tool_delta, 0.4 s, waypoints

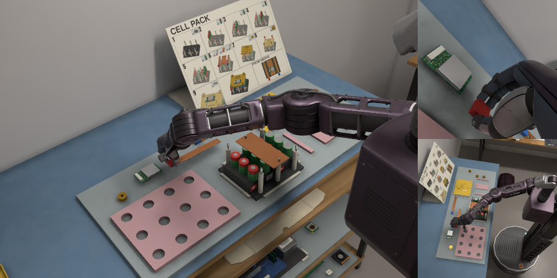R -134 792 851, 8 99 7, -64 0 77, 15, tips 13 27 104, 20 54 105, 5 54 105, -8 34 49, -18 33 44. Base. Camera 1708, -3 65 76, 100 4 0

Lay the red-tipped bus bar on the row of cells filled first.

R498499494500499498486t503522491i498487496m499490495r499501499l500501499 B500500500
